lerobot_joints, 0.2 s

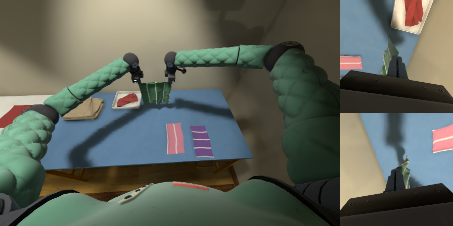R joints 89 31 -102 96 73 -72 -20, 853 -57 1131, 26 0 -97, -97 0 -26, 2. L joints 60 39 -62 100 56 -91 -39, 854 178 1132, 26 -2 -97, 97 -1 26, 3. Torso joints 918. Base. Camera 144 -4 1670, 61 -4 -79, -6 -100 0
{"right_j1.pos": 88.7, "right_j2.pos": 30.8, "right_j3.pos": -101.8, "right_j4.pos": 96.4, "right_j5.pos": 72.6, "right_j6.pos": -71.9, "right_j7.pos": -19.8, "right_grip.pos": 2, "left_j1.pos": 59.8, "left_j2.pos": 38.6, "left_j3.pos": -62.1, "left_j4.pos": 99.7, "left_j5.pos": 56.0, "left_j6.pos": -90.7, "left_j7.pos": -38.6, "left_grip.pos": 2, "t1.pos": 918.4, "forward.pos": 0.0, "left.pos": 0.0, "turn_left.pos": 0.0}

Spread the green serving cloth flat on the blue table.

{"right_j1.pos": 88.7, "right_j2.pos": 31.0, "right_j3.pos": -101.9, "right_j4.pos": 96.4, "right_j5.pos": 72.5, "right_j6.pos": -72.1, "right_j7.pos": -19.9, "right_grip.pos": 2, "left_j1.pos": 59.9, "left_j2.pos": 38.6, "left_j3.pos": -62.4, "left_j4.pos": 99.5, "left_j5.pos": 55.6, "left_j6.pos": -91.1, "left_j7.pos": -38.5, "left_grip.pos": 4, "t1.pos": 918.5, "forward.pos": 0.0, "left.pos": 0.0, "turn_left.pos": 0.0}
